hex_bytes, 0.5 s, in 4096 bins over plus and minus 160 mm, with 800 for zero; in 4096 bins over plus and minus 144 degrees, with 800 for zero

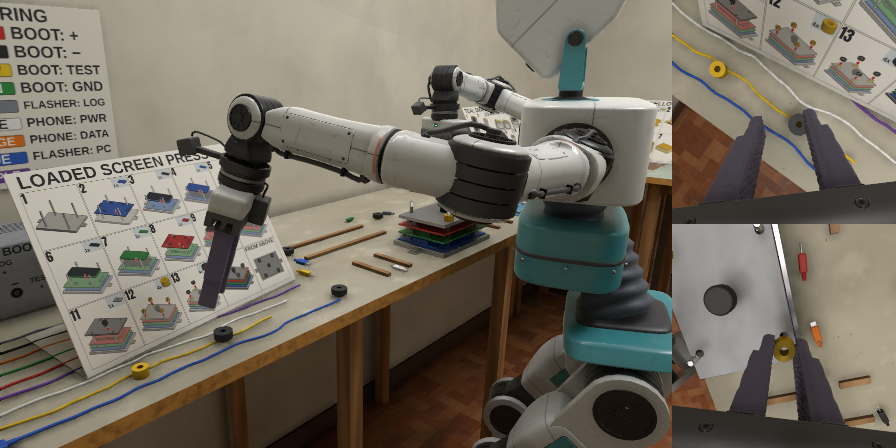R 260 268 1235, 0 100 0, -41 0 91, 20. L -183 300 676, -30 95 2, 3 -1 100, 40. Base. Camera 390, 0 28 96, 100 1 0

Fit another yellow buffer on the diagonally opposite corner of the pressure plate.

800800800800800800DF7B39473A5E8118297D4AF9800800800
